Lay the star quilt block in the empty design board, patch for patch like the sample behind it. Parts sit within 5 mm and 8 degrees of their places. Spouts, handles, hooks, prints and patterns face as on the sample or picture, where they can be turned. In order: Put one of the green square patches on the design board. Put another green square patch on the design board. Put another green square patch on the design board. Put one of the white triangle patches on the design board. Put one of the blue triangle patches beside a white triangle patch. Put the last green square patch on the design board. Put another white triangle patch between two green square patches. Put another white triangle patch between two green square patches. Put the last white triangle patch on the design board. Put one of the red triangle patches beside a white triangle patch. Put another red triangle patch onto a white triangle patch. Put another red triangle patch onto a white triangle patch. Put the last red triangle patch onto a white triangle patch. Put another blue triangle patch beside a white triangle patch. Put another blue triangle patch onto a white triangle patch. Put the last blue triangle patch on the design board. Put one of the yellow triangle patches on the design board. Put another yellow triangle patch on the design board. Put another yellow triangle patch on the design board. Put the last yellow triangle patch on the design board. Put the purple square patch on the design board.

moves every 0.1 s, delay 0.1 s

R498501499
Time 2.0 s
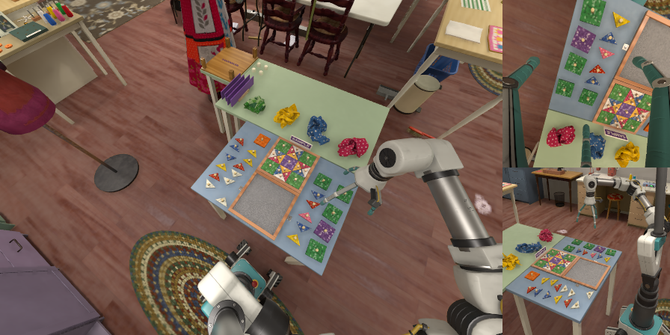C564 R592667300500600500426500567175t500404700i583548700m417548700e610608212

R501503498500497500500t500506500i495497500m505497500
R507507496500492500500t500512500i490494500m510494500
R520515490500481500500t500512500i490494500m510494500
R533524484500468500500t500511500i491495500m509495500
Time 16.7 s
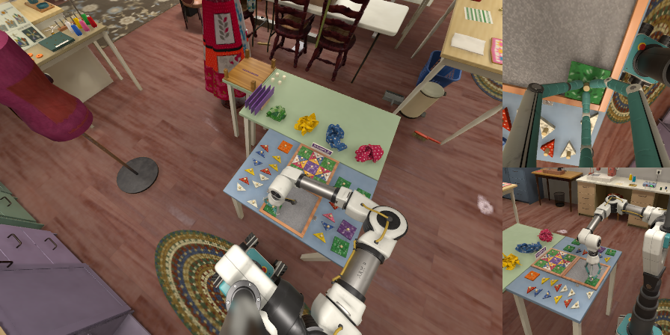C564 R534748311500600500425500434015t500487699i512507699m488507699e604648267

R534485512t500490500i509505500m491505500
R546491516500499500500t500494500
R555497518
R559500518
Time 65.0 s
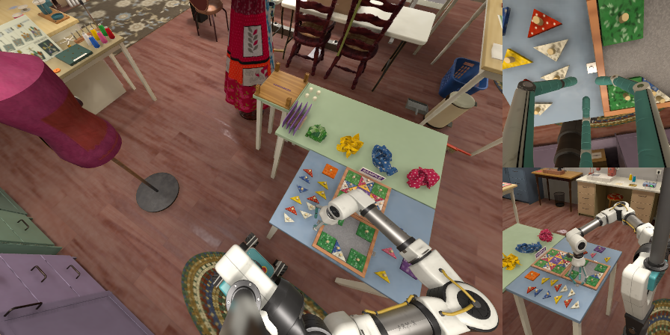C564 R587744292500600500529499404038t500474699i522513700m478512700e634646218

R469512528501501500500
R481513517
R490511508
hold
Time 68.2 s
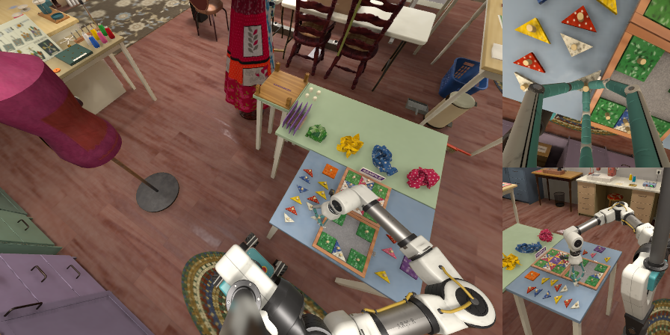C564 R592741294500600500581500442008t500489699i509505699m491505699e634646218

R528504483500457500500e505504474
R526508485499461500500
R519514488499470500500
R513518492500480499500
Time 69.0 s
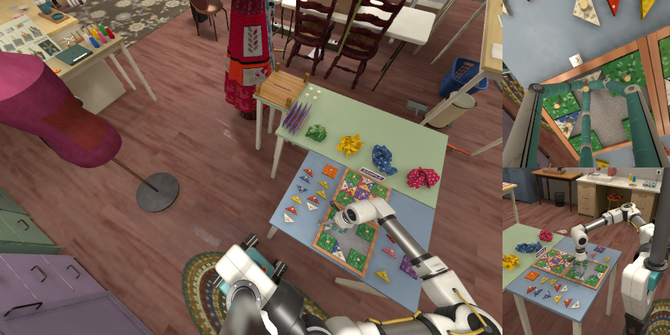C564 R606747286500600500600500507008t500489699i509505699m491505699e636649206

hold
hold
R497505500
R497508500500499500500
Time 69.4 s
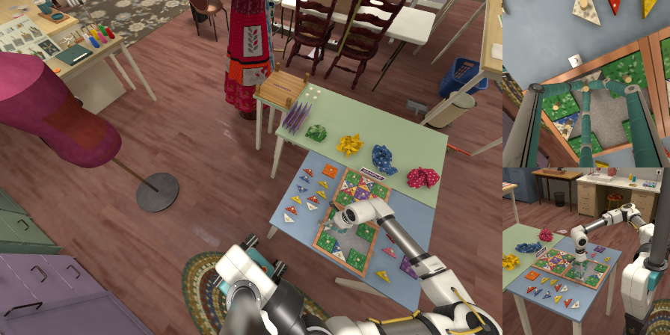C564 R606748287500600500600500508008t500489699i509505699m491505699e636650206

R497510500
R497509500
hold
R497503500
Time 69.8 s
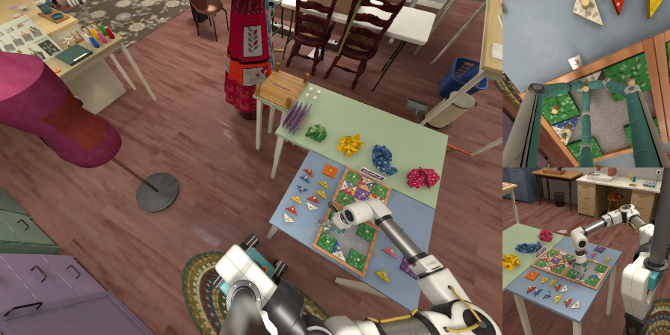C564 R605751287500600500600500509008t500489699i509505699m491505699e636651207

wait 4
R498501500
hold
hold
R498502500t500502499i497499499m504499499
Rt500499500i500500501m501500500
R498501500i501500500m499500500
R498498500t500498500i502501500m498500500
R498492500t500498500m498501500
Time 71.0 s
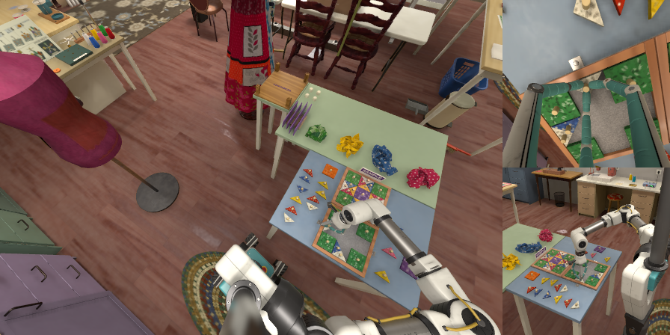C564 R605752287500600500600500509011t500488699i510506699m490506699e636652207

R497485502t500497500i503501500m498501500
R492480508t500492500i507504500m492505500
R486480517500501500500t500489500i510505500m490506500
R477485530500502500500
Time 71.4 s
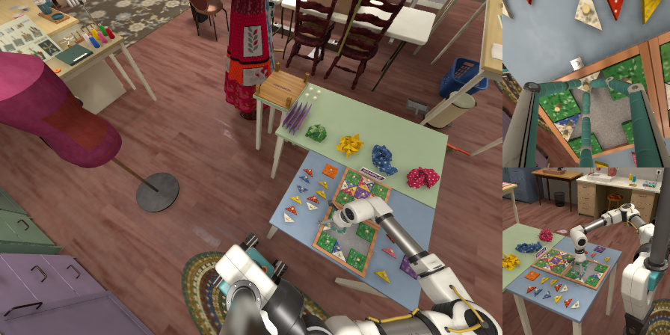C564 R604747289500600500600500509024t500481699i515509699m484509699e636650208

R470492540500502500500e490499549
R465499547500502500500e486502557
R464505548500502500500m499500500e483507558
R468510541500502500500e483512550
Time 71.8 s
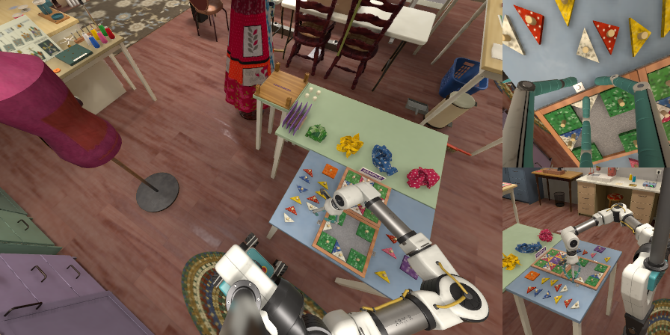C564 R594744302500600500600500506037t500475699i521512699m479513699e633648222

R475513531501502500500e486513537
R485512519
R492510509
R496507503
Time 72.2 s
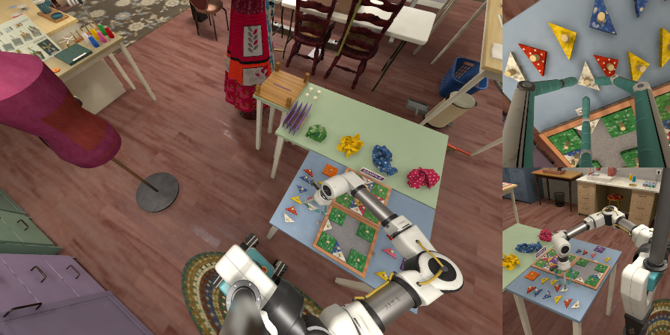C564 R587748312500600500600500504037t500475699i521512699m478512699e628650235

hold
hold
hold
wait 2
R499506499t500504500i496498500m505498500
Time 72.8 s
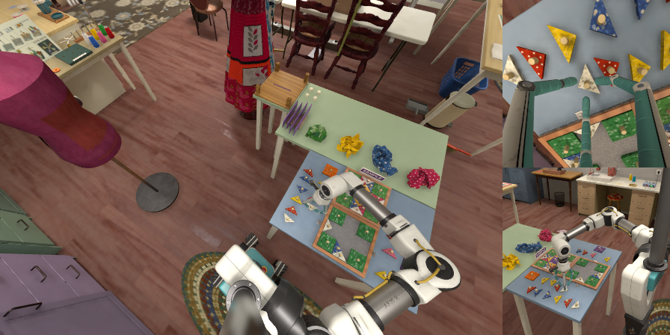C564 R587749312500600500600500504037t500475699i521512699m478512699e628651236

R500512499t500510500i491495500m509495500
R500514499t500511500i490495500m510494500
R500511500t500510500i492495500m508495500
R499507500t500503499i495497498m505497498
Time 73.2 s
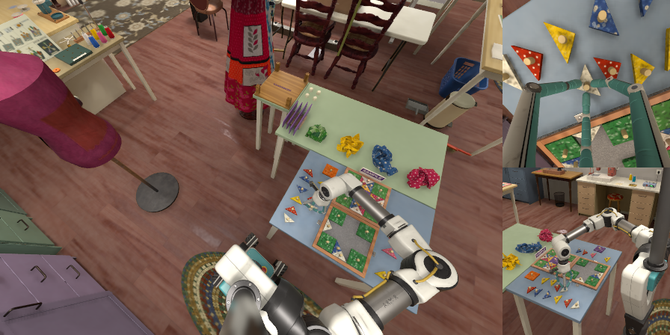C564 R587752312500600500600500504016t500486699i512507699m487507699e628653236

Rt500500501i500499500m501500500
Rt500501500i499499500m502499500
R498502500t500504499i496498499m505497499
hold
Ri496498499
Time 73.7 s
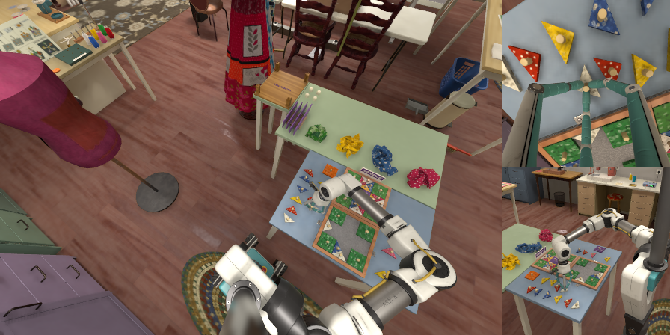C564 R587754312500600501600500504009t500489699i510505699m491505699e628654237

hold
R498499499
R498493499
R499485499
R502475499
R508469497
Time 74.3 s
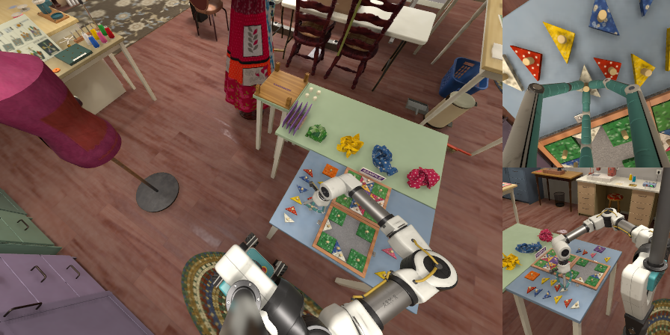C564 R587752312500600500600500504009t500489699i510505699m491505699e628653236

R520472492i495497498m505498498
R532479487
R545488483499501500500m505497498
R553495480e511501468
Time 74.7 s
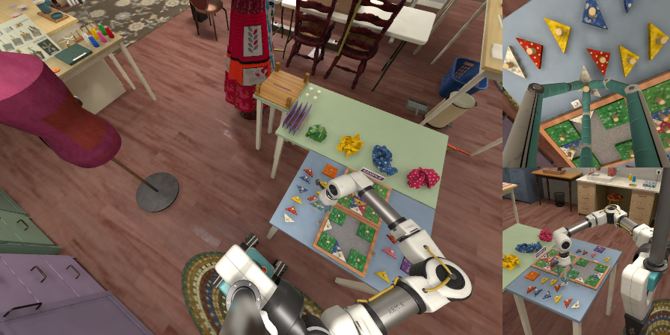C564 R593742310500600501600500504009t500489699i509505699m491505699e630648230

R557499478t500503499
R559500478
R559500478
R558501478t500504499
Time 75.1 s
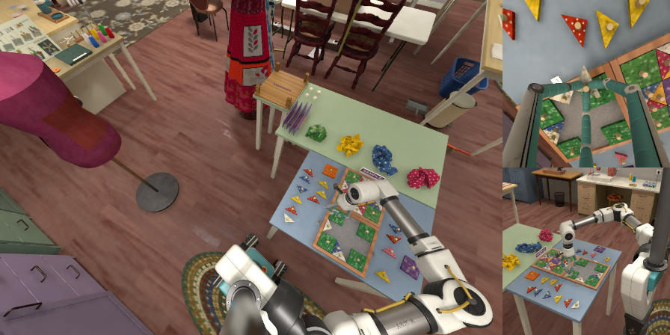C564 R613741303500600500600500503009t500488699i509505699m491505699e634648217

R554504479i494497498
R549508481500501499500
R537514486
R525517491
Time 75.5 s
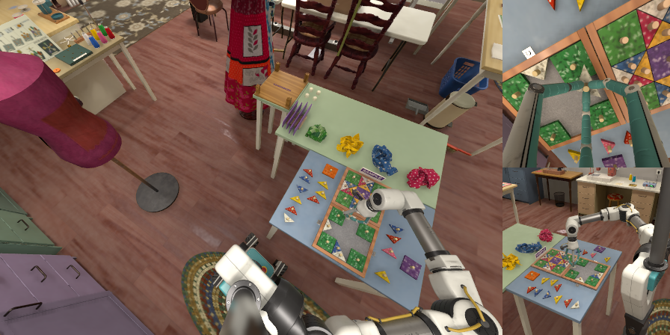C564 R632742297499600500600501503009t500489699i509505699m491505699e636650207

R512517495e499508507
R504513498e499507509
R499508500
R498504500
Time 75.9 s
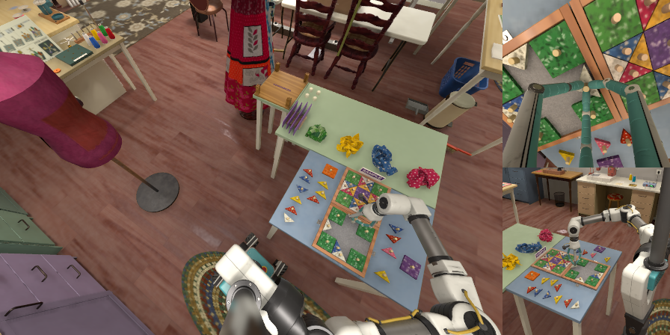C564 R639748295500600500600500502009t500489699i509505699m491505699e636652206

hold
hold
hold
hold
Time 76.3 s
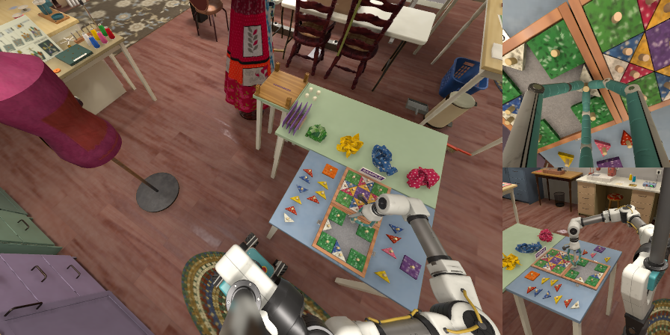C564 R639748295500600500600500503009t500489699i509505699m491505699e636652206

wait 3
R498504499
R499508500500501500500
R499510500
R500508501
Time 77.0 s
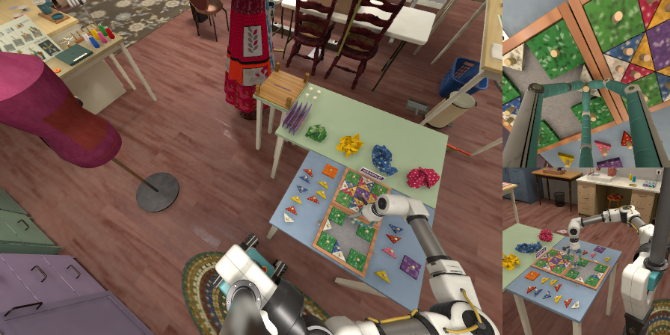C564 R639750295500600500600500502009t500489699i509505699m491505699e636653206

hold
R499502500
R498501500
hold
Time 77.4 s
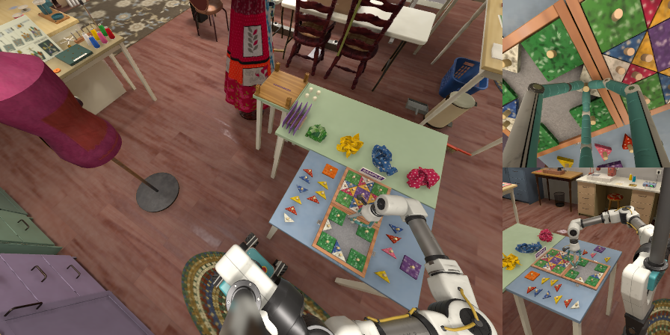C564 R640752295500600500600500502009t500489699i509505699m491505699e636654207

hold
Rt500502499i496497498
Rt500501500i499499500m501499500
Rt500499500i500501500m499500500
R498497499t500499500i501501500m499501500
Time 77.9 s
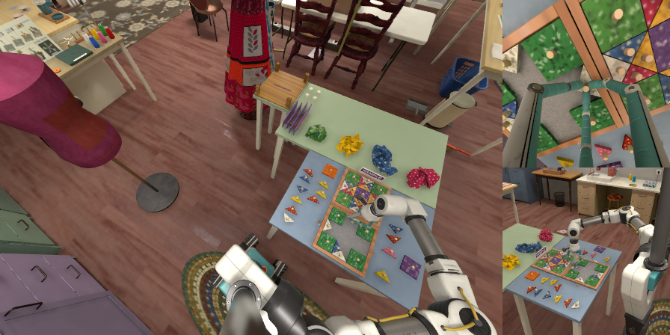C564 R640752295500600500600500502010t500488699i510505699m491505699e636654207

R498491499t500498500i502501500m498501500
R496484500t500498500i502501500m498501500
R487480500t500494500i505503500m494503500
R476480500t500489500i510506500m490506500
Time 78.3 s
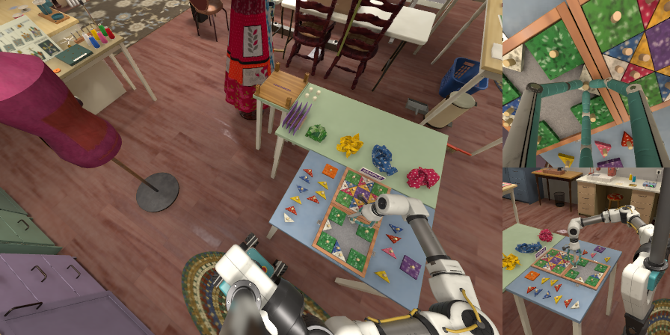C564 R639749295500600500600500502014t500486699i511506699m489506699e636653206

R461485500
R449491501500501500500
R440497501m498501500
R436500501e497498521
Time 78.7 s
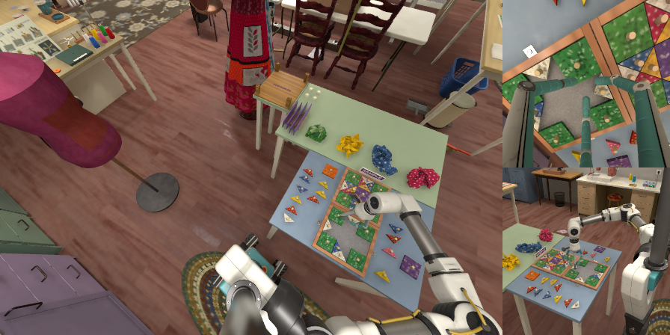C564 R626743295500600500600500501036t500475699i521512699m479512699e636650207

R435501501500501500500
R434500501
R434500501
R435500501500501501500
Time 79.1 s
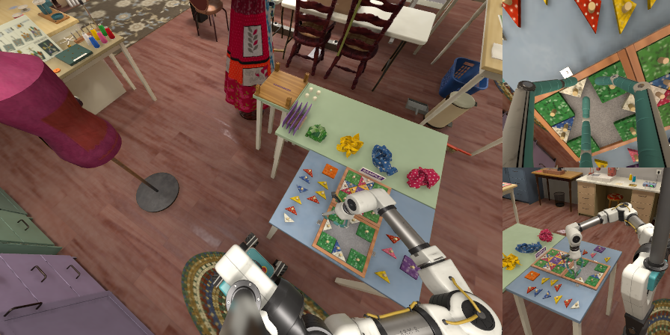C564 R604743295501600501600499500037t500475699i521512699m478512699e635648213

R435501501
R435500501499501501500
R434500501499501500500e487502541
R434501501e485501542
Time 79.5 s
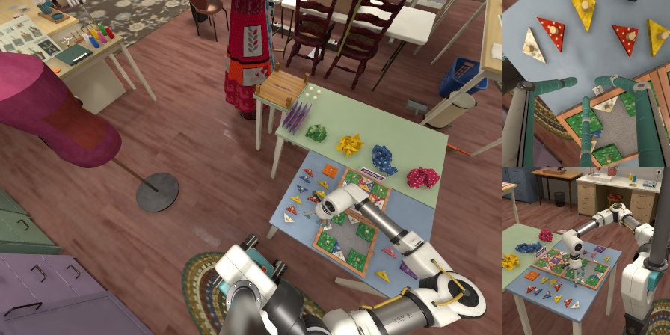C564 R582743296500600500600500499037t500475699i521512699m478512699e632648224

R435504501500501500500e483503542
R438507500e482507540
R447511500e483510535
R459513500500501500500
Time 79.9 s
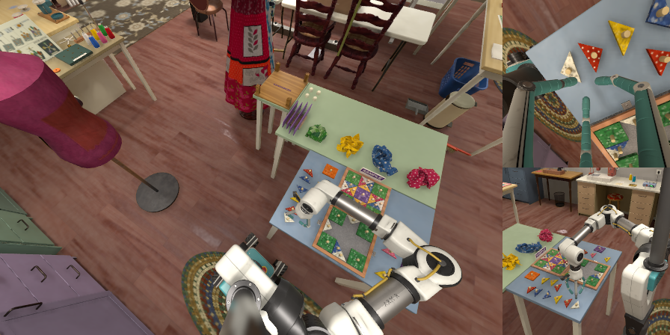C564 R563744296501600500600499498037t500475699i521512699m478512699e626647239

R474512500
R486510500
hold
R498504499
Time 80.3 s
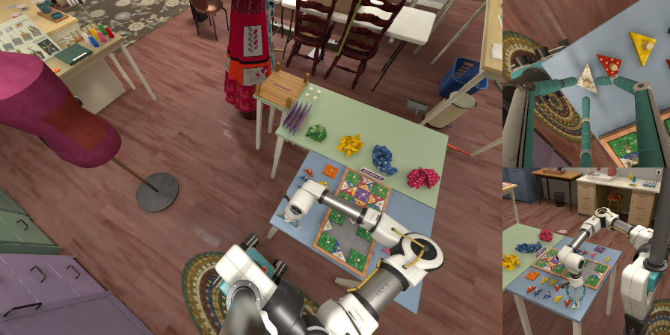C564 R552748295501600500600499497037t500475699i521512699m478512699e622650248

hold
hold
hold
R499507500t500502500i499499500m502499500
R499513501t500507500i494497500m507496500
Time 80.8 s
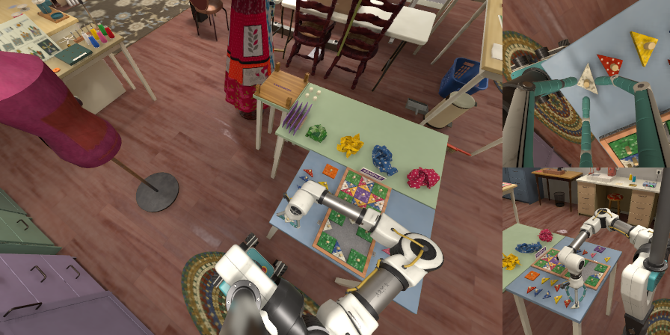C564 R552749295500600500600500497037t500475699i521512699m478512699e622650248

R499515501t500511500i491495500m510495500
R498512500t500511500i491495500m510495500
R498508500t500501500i498499500m503499500
Rt500504499i493496498m507496498
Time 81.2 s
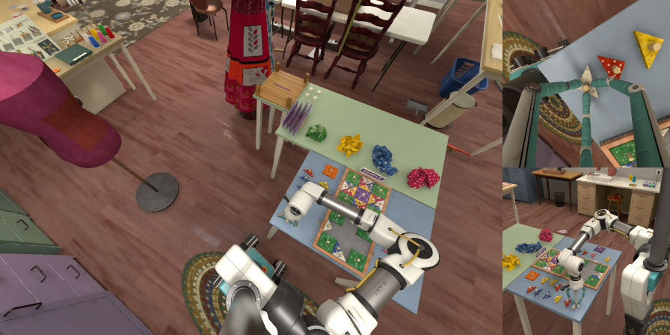C564 R552752296500600500600500497019t500484699i514508699m486508699e621653248

Rt500503500i497498500m502498500
Rt500502500i498499500m502498500
Rt500503499i496498498m505497498
hold
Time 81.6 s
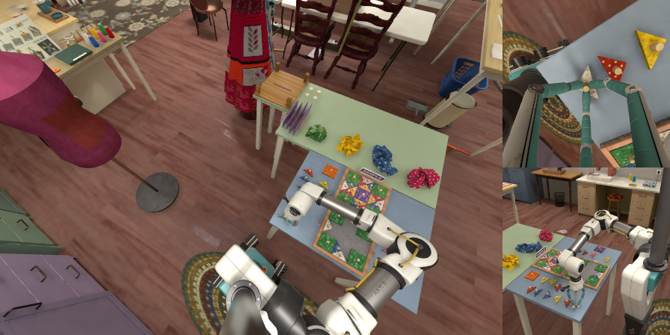C564 R552754296500600500600500497010t500488699i510506699m491505699e621653248

Rt500505499i494497498m506497498
hold
hold
R499494499
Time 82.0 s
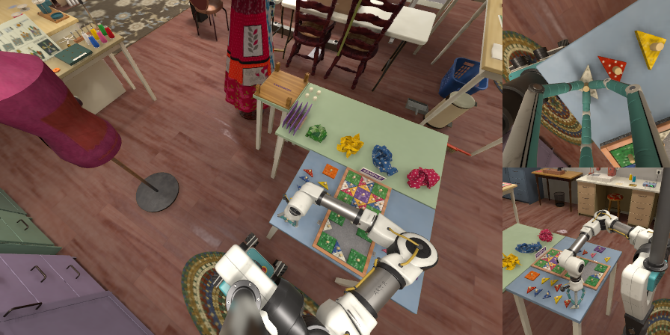C564 R552754296500600500600500497009t500489699i509506698m492505699e621653248

R499485499
R502475498500502500500
R508469496500504500500
R520471492500509500500
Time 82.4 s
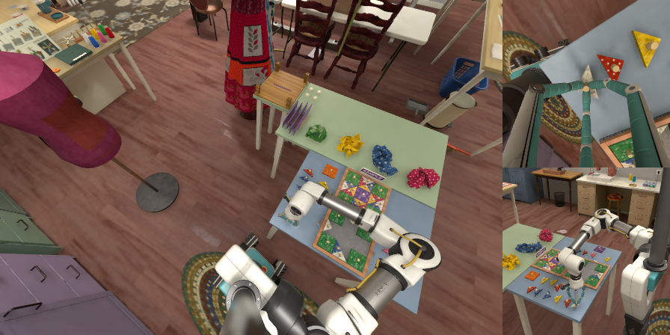C564 R553749295500600500600500497008t500489699i509506698m492505699e622651247

R533479486500514500500
R545488482500519500500
R553495478500522500500e524498443
R558499477500524500500e522500439
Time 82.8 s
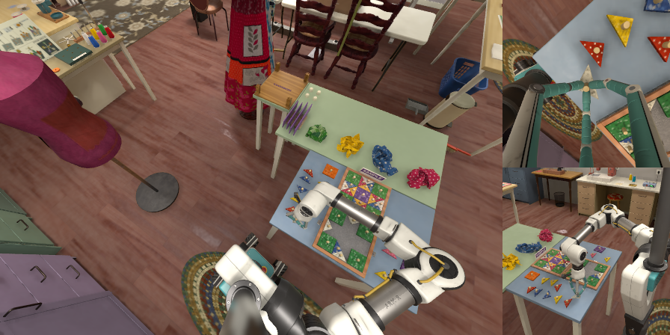C564 R563741291500600500598500482008t500489699i509506698m492505699e628646235

R559500477500524500500e518502439
R559501476499524500500e515504440
R559501476499524499500e511505443
R558501476499525499500e508505445
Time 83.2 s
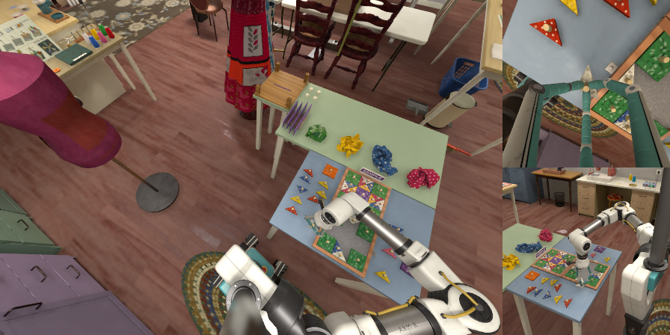C564 R584741284499600500589501455008t500489699i509506698m492505699e635646214

R559500477500525499500e504506450
R558500477500525499500e502504452
R559500477500524499500
R559500477500524499500
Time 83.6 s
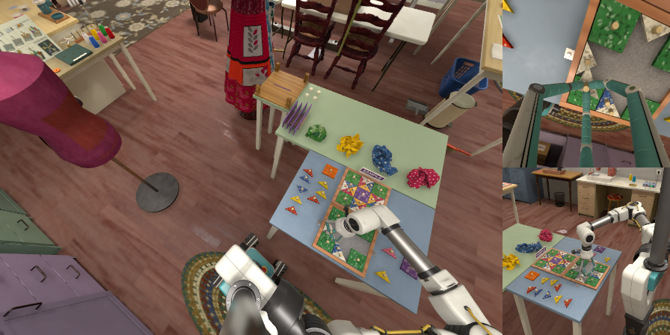C564 R605741276500600500572500430008t500489699i509506698m492505699e637647195

R559501476499524500500
R558501476499525500500
R558501476500524499500
R555504478500523499500
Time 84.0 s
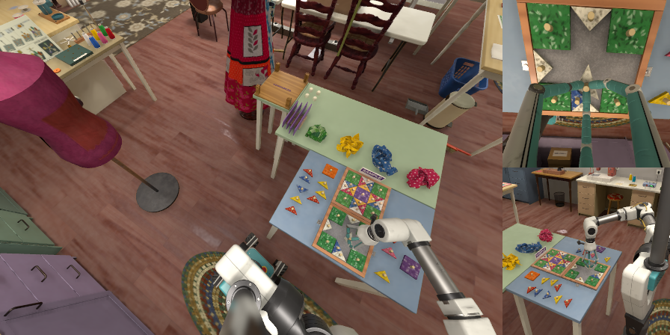C564 R626741269499600500548500412008t500489699i509506698m492505699e636649181

R549508480500521499500e498503489
R537513485500516499500e500505499
R525516491500510499500i495496499m507497498e501504503
R512516495500505499500e502506507
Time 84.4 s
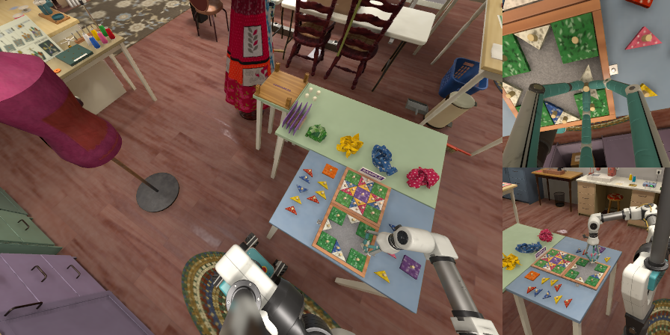C564 R644743262500600500525500403008t500489699i509506698m492505699e634650173

R504513498e502506508
R499508499
hold
hold
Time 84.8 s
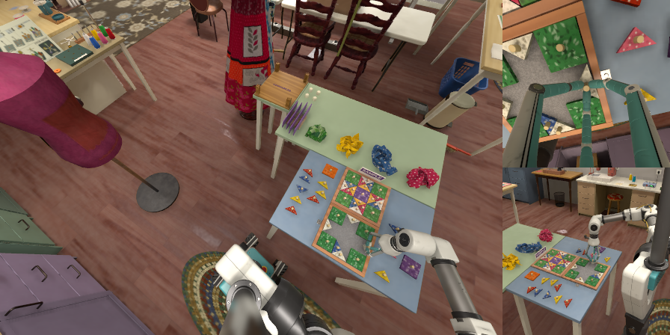C564 R647748261500600500520500402008t500489699i510505699m492506699e634652173

Ri493497497m505497498
R498500500
R498500500500501500500
R498501500500503500500
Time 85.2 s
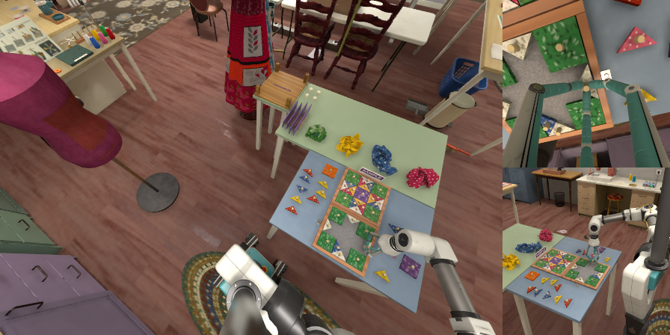C564 R647749261500600500520500402008t500489699i510505699m492506699e634652173

R498502500500505500500
R498504500500505500500
R498507500
R499508500
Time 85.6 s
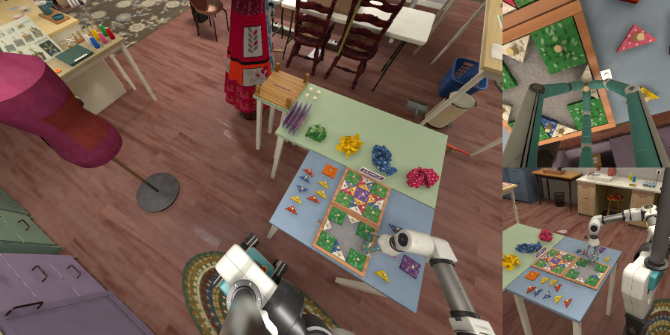C564 R647750261500600500516500401008t500489699i509506699m492505699e634652174

R499508499
R499505499
hold
hold
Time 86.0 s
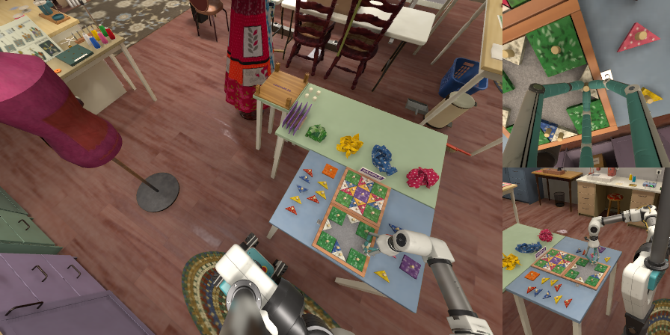C564 R648752261500600500515500401008t500489699i509506699m492505699e634653174

hold
Rt500502499i497499499m503498499
Rt500499500i500500501m500500501
Ri501500500m499501500
R499497499t500499500i501501500m499501500
R499491499t500498500i502501499m498501499
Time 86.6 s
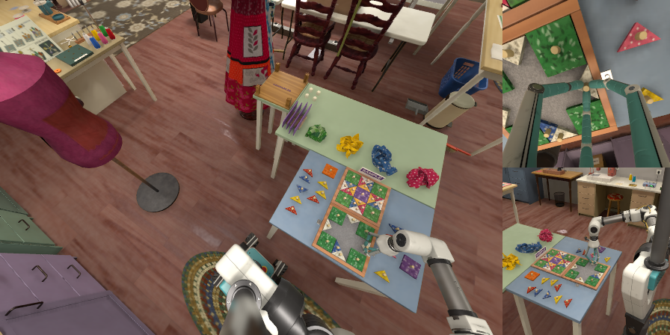C564 R648752261500600500515500401010t500488699i510506699m491506700e634653174

R501485500t500497500i502501500m498501500
R508481502t500492500i507504500m492504500
R518481505t500489500i510505500m489506500
R533485509
